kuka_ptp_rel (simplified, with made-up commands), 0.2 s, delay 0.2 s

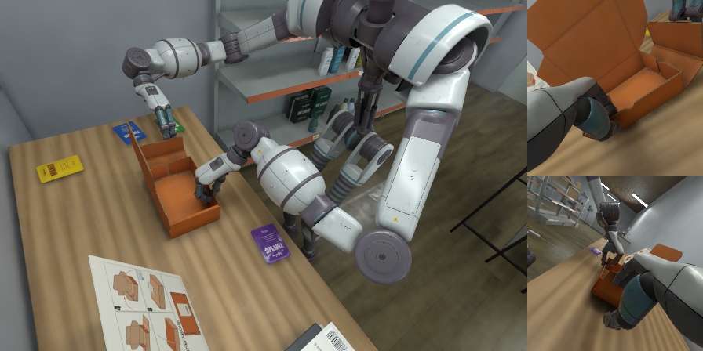R joints 38 51 -18 95 110 -80 -76, 594 -297 896, 1 37 -93, 2 93 37, 69, tips 21 14 153, 30 102 154, 6 105 155. L joints 66 33 -78 122 14 -90 77, 555 -22 835, 2 1 -100, -100 6 -2, 0, tips 21 -49 152, 28 -66 154, 6 -66 153. Torso joints 503. Base. Camera 804 498 1562, -46 -51 -73, -83 54 14

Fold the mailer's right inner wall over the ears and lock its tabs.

R: PTP_REL {A1 1.94, A2 -1.22, A3 -2.69, A4 2.72, A5 -4.20, A6 1.08, A7 4.73}
R: GRIP(68.2)
R: SET_middle({middle_x 0.1, middle_y -1.1, middle_z 0.0})
